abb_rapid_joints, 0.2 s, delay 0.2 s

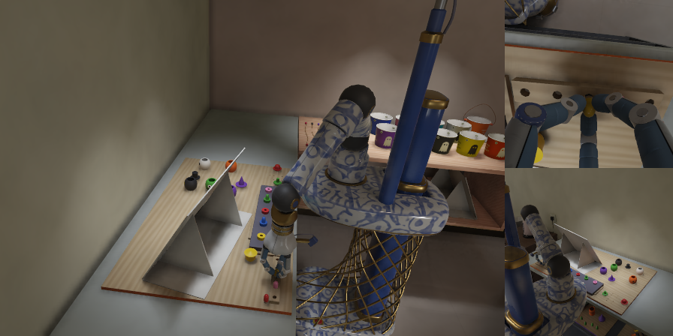R joints -79 48 -23 94 26 43 -22, 290 452 50, 0 1 -100, 41 91 1, 8, tips 0 -12 146, 11 6 147, -11 6 146. Torso joints 556. Base. Camera 309 1219 787, 8 -88 -47, -99 -12 6
MoveAbsJ [-79.4,48.4,-23.1,93.7,25.5,42.7,-21.7], vmax, fine, tool0;
g_MoveTo 8.1;
Set_thumb [0.0,-11.9,146.4];
Set_index [10.7,5.9,146.6];
Set_middle [-10.5,5.8,146.5];
Set_torso [555.8];
Set_base [0.0,0.0,0.0];

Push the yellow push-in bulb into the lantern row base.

MoveAbsJ [-77.9,40.0,-24.7,99.9,22.5,44.6,-23.9], vmax, fine, tool0;
g_MoveTo 0.0;
Set_thumb [0.0,0.0,140.4];
Set_index [-5.6,-3.5,136.7];
Set_middle [5.2,-2.5,136.6];
Set_base [0.1,0.0,0.0];
